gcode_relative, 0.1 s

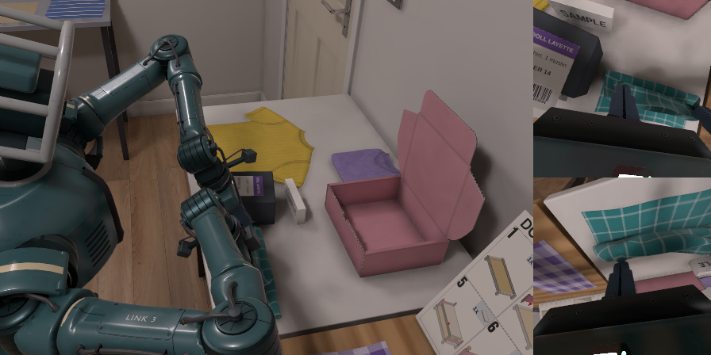R 408 -74 81, 47 -1 -88, 0 100 -1, 2. L 417 84 84, 46 -1 -89, 0 -100 1, 2. Base. Camera 249 -710 830, 20 76 -61, 97 -23 3

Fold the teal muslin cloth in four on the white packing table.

T1 G91 G1 X-5.7 Y0.4 Z-4.1 A0.4 B-1.0 C0.0 S0.0
T2 G91 G1 X-5.2 Y0.7 Z-3.7 A0.0 B-1.0 C0.1 S0.0
